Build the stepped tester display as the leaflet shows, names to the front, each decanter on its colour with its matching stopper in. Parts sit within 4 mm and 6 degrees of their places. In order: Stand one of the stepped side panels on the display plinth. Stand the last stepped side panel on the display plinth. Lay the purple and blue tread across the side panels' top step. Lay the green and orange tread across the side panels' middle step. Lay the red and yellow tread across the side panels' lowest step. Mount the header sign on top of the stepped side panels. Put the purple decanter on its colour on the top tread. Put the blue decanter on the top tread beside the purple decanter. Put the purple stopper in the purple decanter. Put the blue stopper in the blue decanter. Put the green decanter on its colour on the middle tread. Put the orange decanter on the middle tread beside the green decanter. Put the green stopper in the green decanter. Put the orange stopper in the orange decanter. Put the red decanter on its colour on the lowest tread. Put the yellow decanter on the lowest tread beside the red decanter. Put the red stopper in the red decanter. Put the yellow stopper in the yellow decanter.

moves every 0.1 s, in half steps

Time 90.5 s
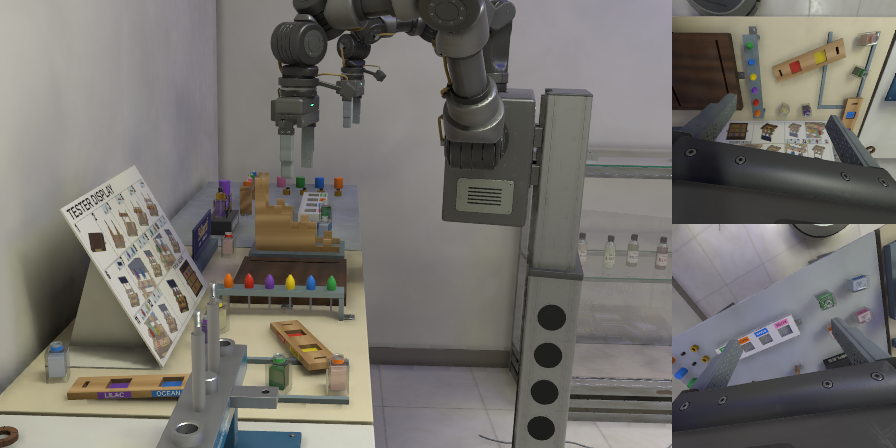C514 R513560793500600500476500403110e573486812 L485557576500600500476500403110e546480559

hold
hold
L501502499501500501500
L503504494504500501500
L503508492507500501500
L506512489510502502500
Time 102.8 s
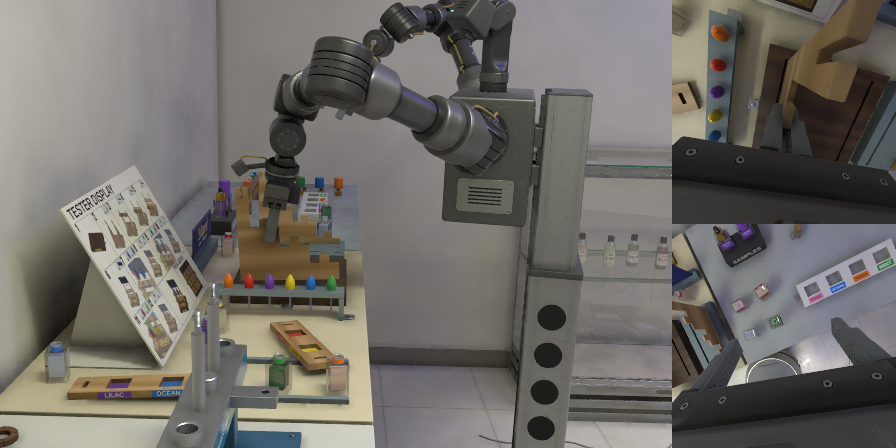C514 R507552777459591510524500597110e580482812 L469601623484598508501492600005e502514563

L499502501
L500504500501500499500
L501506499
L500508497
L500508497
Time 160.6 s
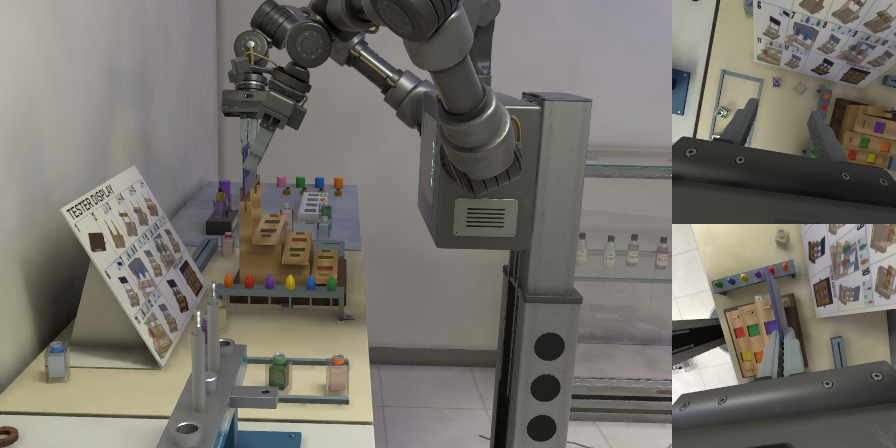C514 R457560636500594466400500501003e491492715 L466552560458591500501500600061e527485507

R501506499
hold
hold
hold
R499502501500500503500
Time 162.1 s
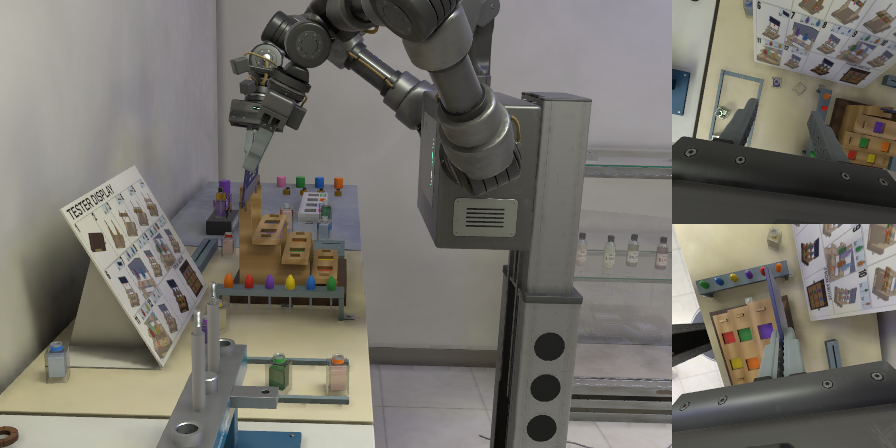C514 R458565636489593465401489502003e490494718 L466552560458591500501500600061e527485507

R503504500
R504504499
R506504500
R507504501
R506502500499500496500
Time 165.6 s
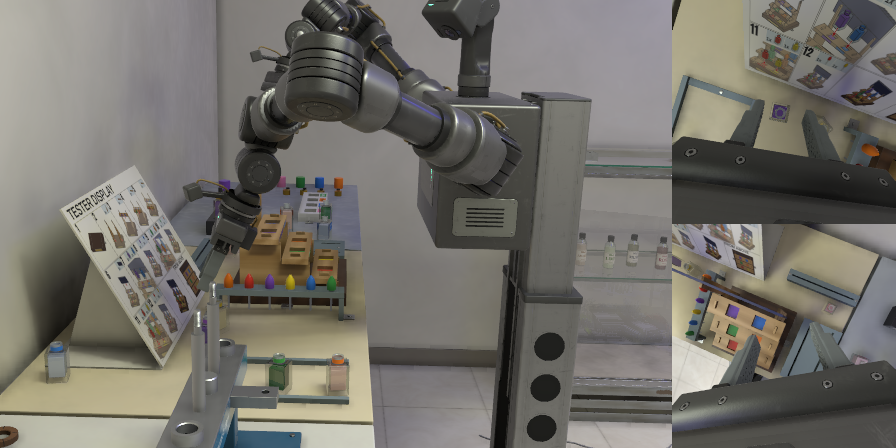C514 R463551680466592480449500586062e512490749 L446606556458591495488500599047e497513510

R518488611500570503500e570476535 L500578503e475570494
R520488606500568503500e570472526 L501556501e483556494
R517492592500560503500e556480520 L501530499
R515500572500548503500e537490515
R508512545501530501500 L500500500
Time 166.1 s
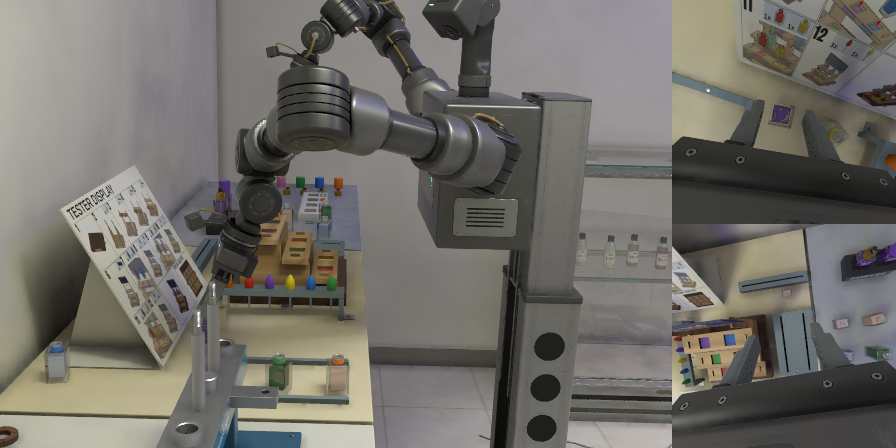C514 R467550703458591498497500600062e527485757 L446615556458591495489500599047e493524509

R504520524501516499500
hold
R499506501
hold
hold
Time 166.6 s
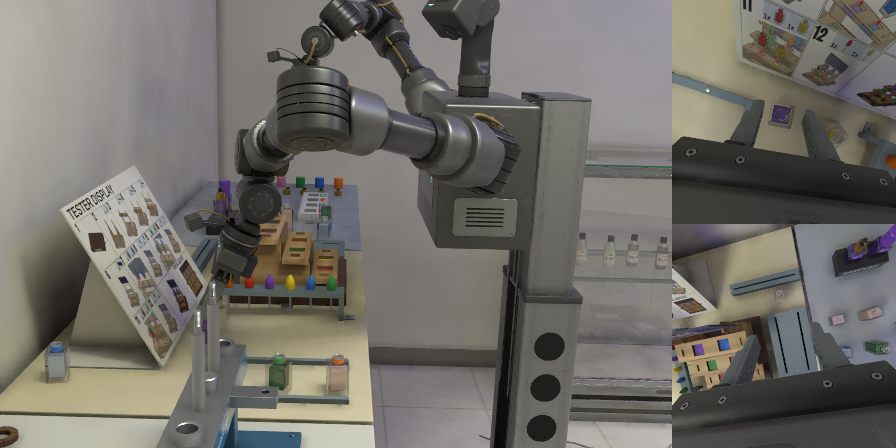C514 R467552705458591501501500600062e527486757 L446616556458591495489500599047e493524509

hold
L500514500500498500500
L500530500
L500546500
L500552500
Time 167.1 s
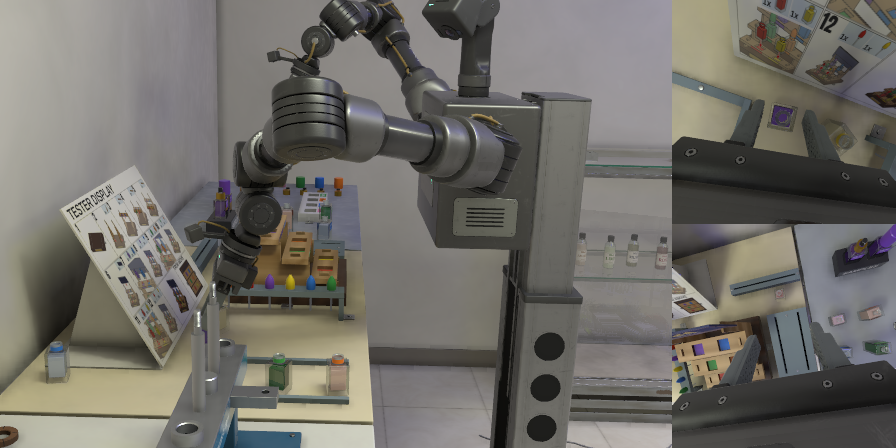C514 R467552705458591501501500600062e527486757 L446622557458591495488500599047e491527509

L503546500
L503534500
L501516501
L500506500
hold
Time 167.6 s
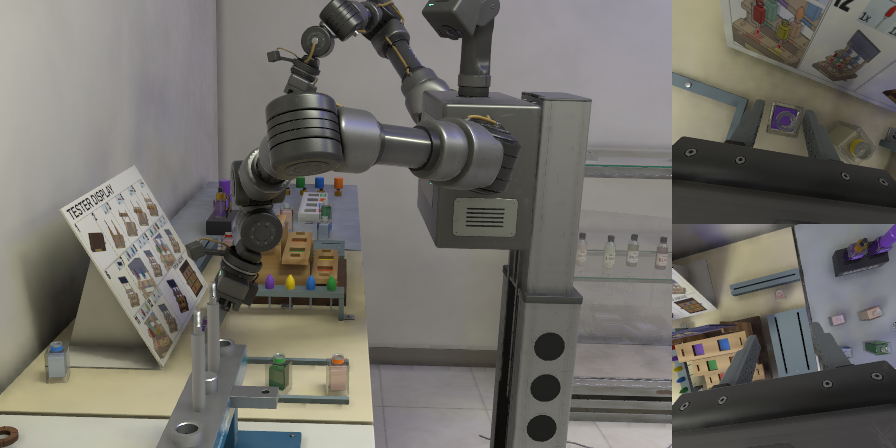C514 R467552705458591500501500600062e527486757 L446628557458591495488500599047e490533509

L500500500500498500460
L500500500500498500460
L500500500500500500460
L500500500500500500468
L501496499
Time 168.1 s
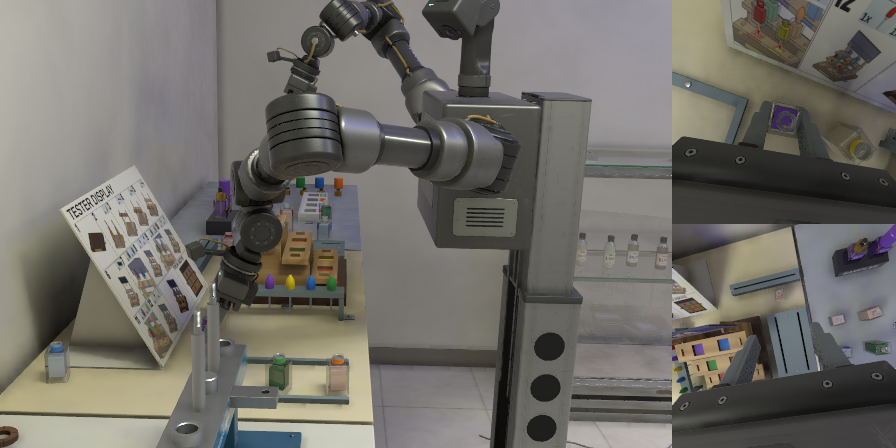C514 R467552705458591500501500600062e527486757 L446628557458591495487500599032e490533510

L503478503500500500500
L506454509
L518430527500502500500e503442517
L533418548500504500500e495428538
L546416567
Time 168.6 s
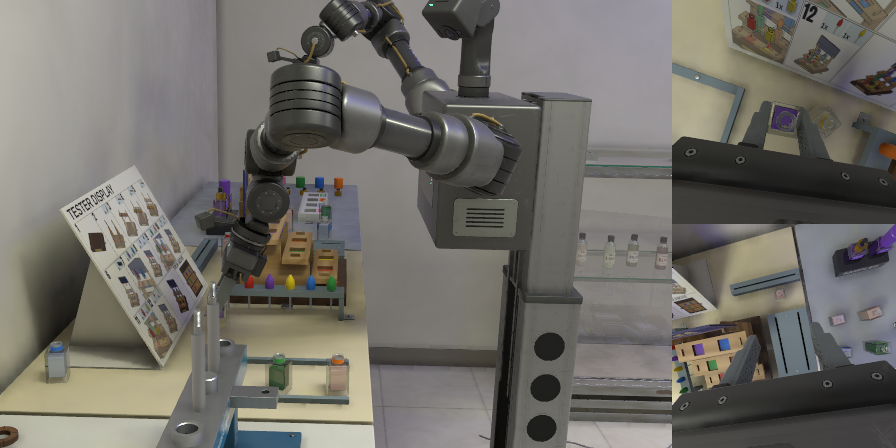C514 R467552705458591501501500600062e527486757 L451614563458590496489499599032e490523513

L553420580500504500500
L556426586499504499500
L554426590499506499500
L550432594500506500500e497418600
L545436601500506500500e503420606
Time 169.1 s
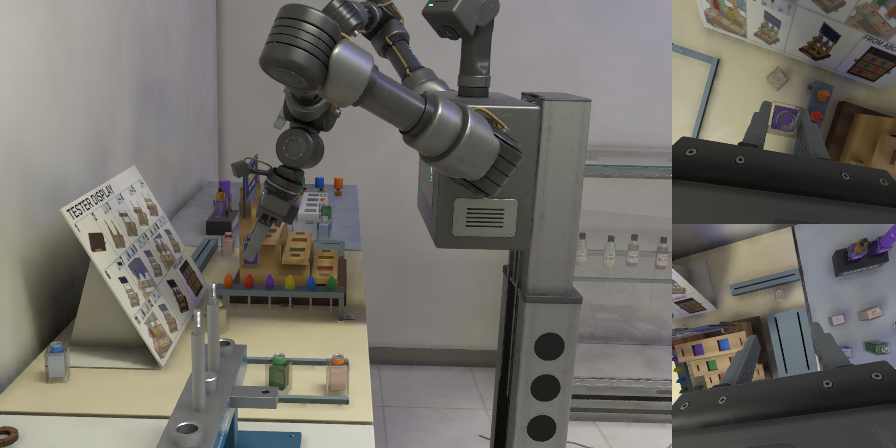C514 R467552705458591501501500600062e527486757 L463596584457590497493500600032e487504533

L538448608500506500500e503434615
L528458615500506500500e501450616
L516472622501506499500e499468619
L504484625501506499500e497486615
L496496624501506499500e494502612
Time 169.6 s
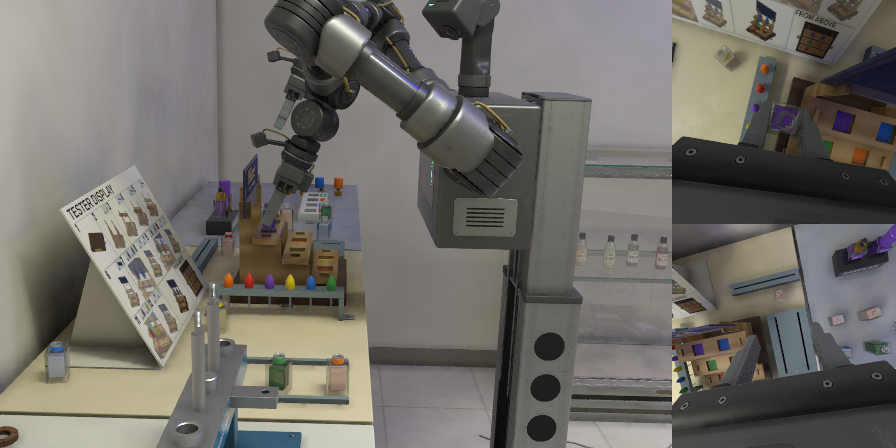C514 R467552705458591501501500600062e527486757 L468588613458591499498500600032e487492562

L490504622500506500500e496512607
L489508609501506501500e497516595
L490510590501506501500e499518579
L494514559
L497520531
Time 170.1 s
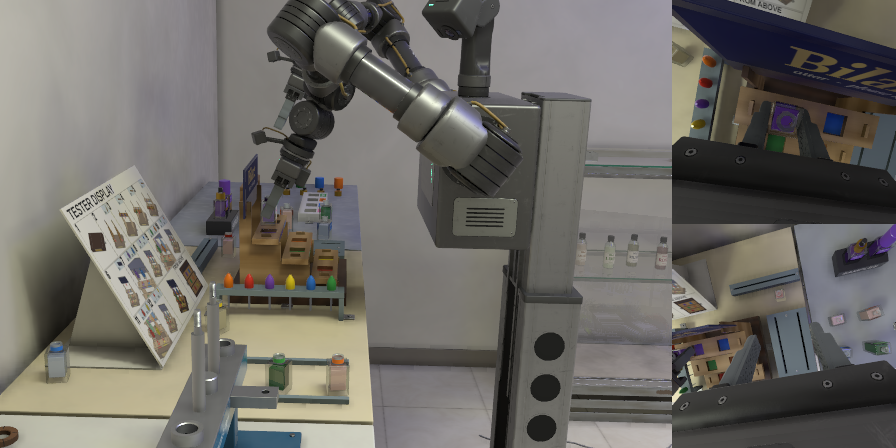C514 R467552705458591500501500600062e527486757 L466591636458591500501500600032e487496583

L498516510
hold
hold
hold
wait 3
L500498497
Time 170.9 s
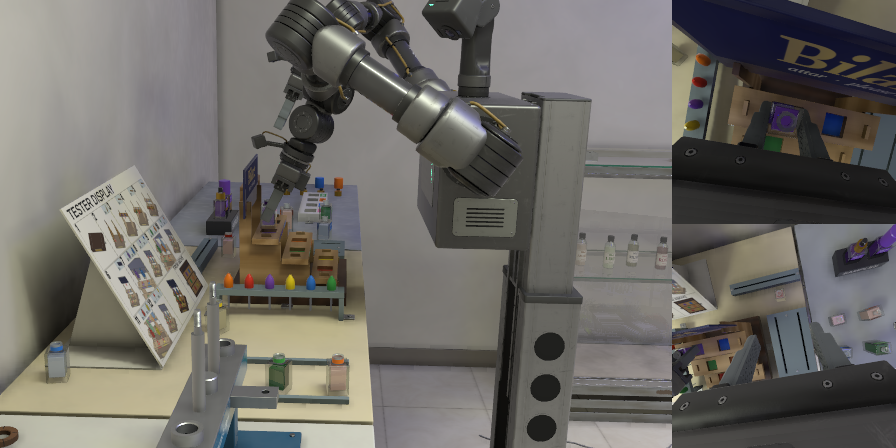C514 R467552705458591500501500600062e527486757 L466593636458591501502500600032e486498585

hold
hold
hold
L500502500
L501506501
L501508501
